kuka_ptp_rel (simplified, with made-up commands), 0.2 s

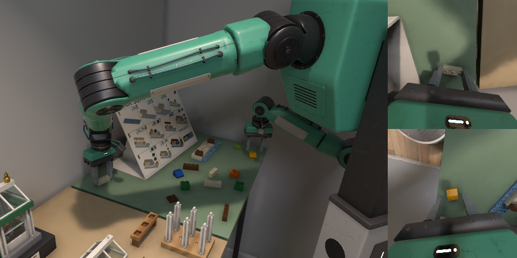R joints 7 0 -37 103 -6 -103 56, 456 -30 53, 19 -8 -98, 35 94 -1, 50. L joints 15 74 -47 84 76 -57 34, 426 619 22, 0 0 -100, -47 88 0, 47. Torso joints 791. Base. Camera -521 694 608, 85 -37 -38, -37 -93 7

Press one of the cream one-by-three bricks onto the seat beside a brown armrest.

R: PTP_REL {A1 0.00, A2 0.02, A3 0.04, A4 0.05, A5 0.02, A6 -0.01, A7 -0.03}
L: PTP_REL {A1 -0.44, A2 3.21, A3 0.61, A4 4.67, A5 0.79, A6 -0.85, A7 2.75}
L: GRIP(36.6)
